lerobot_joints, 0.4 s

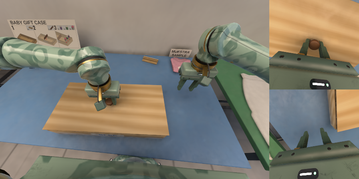R joints 86 48 -69 118 132 -129 -64, 447 -206 144, -1 0 -100, 3 100 0, 41. L joints 104 39 -97 132 -124 102 62, 367 129 114, 0 0 -100, -3 100 0, 33. Torso joints 261. Base. Head 4 54. Camera 172 5 486, 59 4 -81, 7 -100 0
{"right_j1.pos": 85.7, "right_j2.pos": 47.8, "right_j3.pos": -69.1, "right_j4.pos": 117.5, "right_j5.pos": 132.3, "right_j6.pos": -129.4, "right_j7.pos": -64.2, "right_grip.pos": 37, "left_j1.pos": 103.8, "left_j2.pos": 39.4, "left_j3.pos": -96.8, "left_j4.pos": 131.7, "left_j5.pos": -123.7, "left_j6.pos": 102.0, "left_j7.pos": 62.3, "left_grip.pos": 30, "t1.pos": 261.3, "forward.pos": 0.0, "left.pos": 0.0, "turn_left.pos": 0.0, "pan.pos": 4.0, "tilt.pos": 53.9}

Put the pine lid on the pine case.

{"right_j1.pos": 85.7, "right_j2.pos": 47.8, "right_j3.pos": -69.1, "right_j4.pos": 117.6, "right_j5.pos": 132.3, "right_j6.pos": -129.4, "right_j7.pos": -64.2, "right_grip.pos": 37, "left_j1.pos": 103.1, "left_j2.pos": 39.3, "left_j3.pos": -97.3, "left_j4.pos": 131.7, "left_j5.pos": -124.5, "left_j6.pos": 101.5, "left_j7.pos": 62.6, "left_grip.pos": 0, "t1.pos": 261.4, "forward.pos": 0.1, "left.pos": 0.0, "turn_left.pos": 0.0, "pan.pos": 3.8, "tilt.pos": 53.9}
